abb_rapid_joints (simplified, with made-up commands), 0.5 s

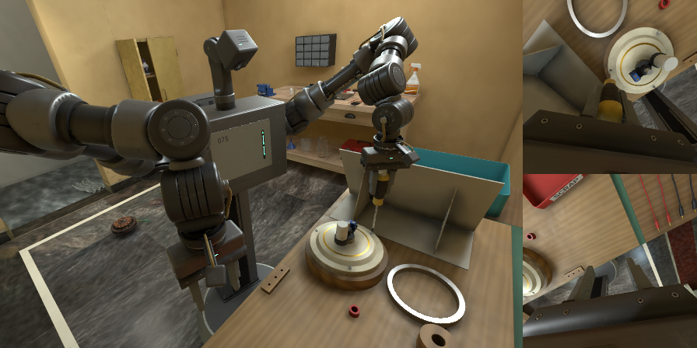R joints 133 34 -122 110 -72 30 -19, 491 -271 248, 0 0 -100, 0 -100 0, 56. L joints 136 30 -126 118 -63 30 -43, 463 239 236, 0 0 -100, -58 -81 -1, 29. Torso joints 690. Base. Camera 787 -345 634, -75 46 -48, 56 83 -7
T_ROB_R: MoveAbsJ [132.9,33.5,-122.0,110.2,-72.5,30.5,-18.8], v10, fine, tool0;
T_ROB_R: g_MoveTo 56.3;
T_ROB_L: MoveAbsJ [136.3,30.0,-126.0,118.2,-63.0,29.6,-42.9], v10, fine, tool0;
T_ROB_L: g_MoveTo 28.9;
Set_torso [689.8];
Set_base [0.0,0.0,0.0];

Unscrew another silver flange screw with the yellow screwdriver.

T_ROB_R: MoveAbsJ [132.9,33.6,-122.0,110.2,-72.4,30.4,-18.8], v10, fine, tool0;
T_ROB_L: MoveAbsJ [136.2,29.5,-126.2,117.4,-62.8,30.1,-114.8], v10, fine, tool0;
T_ROB_L: g_MoveTo 0.0;
